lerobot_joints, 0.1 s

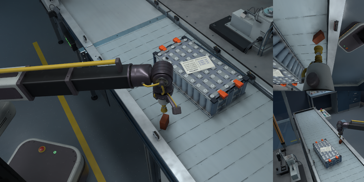R joints 81 97 158 179 0 -97 45, 173 -802 102, 0 0 -100, -81 59 0, 40. Torso joints 551. Camera -391 -936 879, 61 25 -75, 27 -96 -10
{"j1.pos": 81.3, "j2.pos": 96.6, "j3.pos": 158.2, "j4.pos": 179.2, "j5.pos": 0.2, "j6.pos": -96.7, "j7.pos": 45.0, "grip.pos": 100, "t1.pos": 551.1}

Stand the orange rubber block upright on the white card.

{"j1.pos": 81.3, "j2.pos": 95.9, "j3.pos": 157.9, "j4.pos": 178.8, "j5.pos": 0.2, "j6.pos": -95.9, "j7.pos": 45.1, "grip.pos": 100, "t1.pos": 551.0}
